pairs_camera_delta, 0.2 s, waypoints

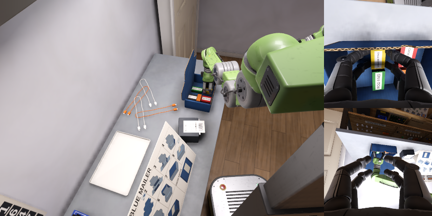R 626 -263 1117, -68 40 62, -8 79 -60, 28, tips 18 -22 146, 18 22 146, -18 22 146, -18 -22 146. L 302 -116 1330, 13 73 67, -35 67 -65, 29, tips 18 22 146, 18 -22 146, -18 -22 146, -18 22 146. Base. Camera 1036, -9 -61 -79

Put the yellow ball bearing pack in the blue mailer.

R: position x=+0 y=+0 z=+0 rotation rx=-0.1 ry=+0.0 rz=+0.0 grip=+1 thumb thumb_x=+0 thumb_y=-1 thumb_z=+0 index index_x=+0 index_y=+1 index_z=+0 middle middle_x=+0 middle_y=+0 middle_z=+0 ring ring_x=+0 ring_y=+0 ring_z=+0 | L: position x=+0 y=+0 z=+0 rotation rx=+0.2 ry=+0.0 rz=+0.0 grip=-15 thumb thumb_x=+0 thumb_y=-13 thumb_z=-5 index index_x=+0 index_y=+21 index_z=-8 middle middle_x=+0 middle_y=+20 middle_z=-8 ring ring_x=+0 ring_y=-20 ring_z=-7 | base forward=+0 left=+0 turn_left=+0.0
